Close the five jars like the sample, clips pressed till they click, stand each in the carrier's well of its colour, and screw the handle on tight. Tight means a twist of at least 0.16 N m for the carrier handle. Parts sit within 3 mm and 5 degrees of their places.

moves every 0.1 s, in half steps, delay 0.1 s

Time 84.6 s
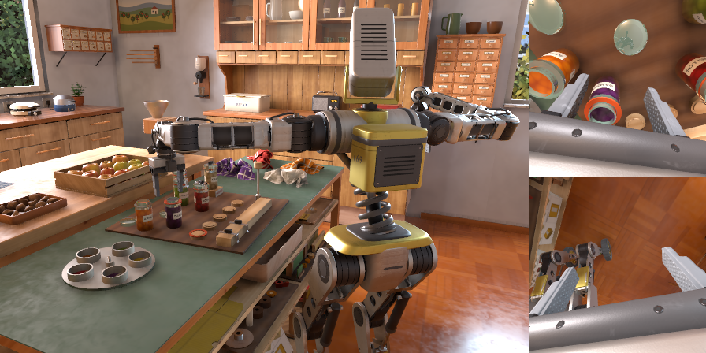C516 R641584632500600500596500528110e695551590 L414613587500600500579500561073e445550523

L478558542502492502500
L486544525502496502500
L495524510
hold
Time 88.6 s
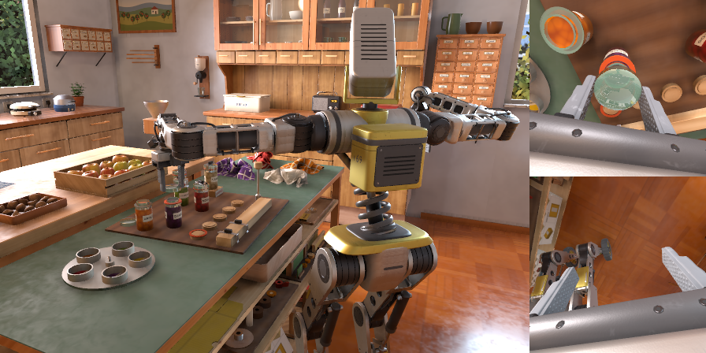C516 R641584632500600500596500528110e695551590 L421604572500600500575500566057e449551506

L498542500
L500532500
L500520500
L500512498
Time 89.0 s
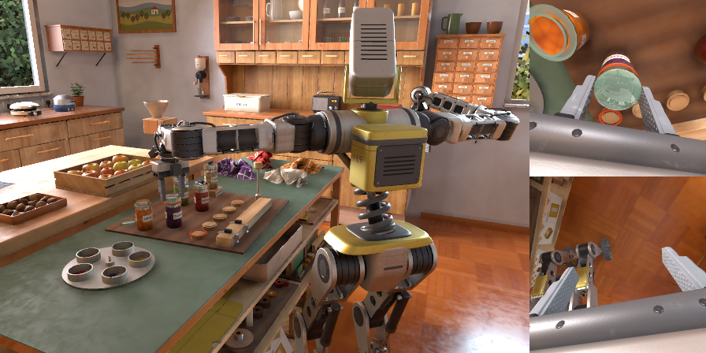C516 R641584632500600500596500528110e695551590 L421612572500600500575500566057e449550506

L500506500
hold
hold
L500502500500500500514
hold
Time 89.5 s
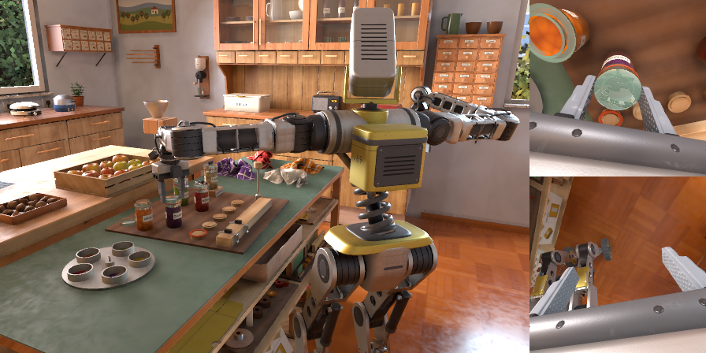C516 R641584632500600500596500528110e695551590 L421613572500600500575500566057e449550506

hold
hold
L502488500
L504468498
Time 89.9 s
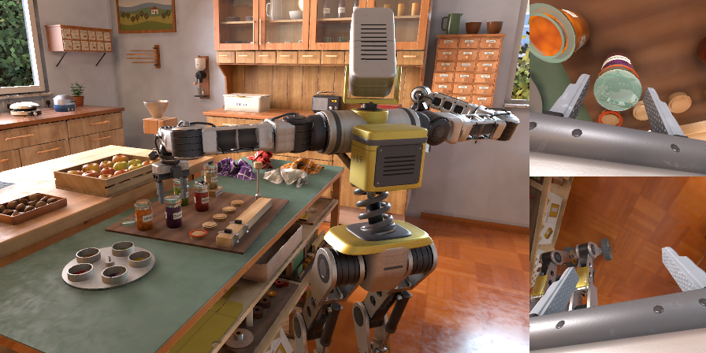C516 R641584632500600500596500528110e695551590 L421614572500600500575500566071e449550506

L521460494498494498460
L549470489493486493460
L574486483489480489475e507506487
L590502478487476487500e507508485
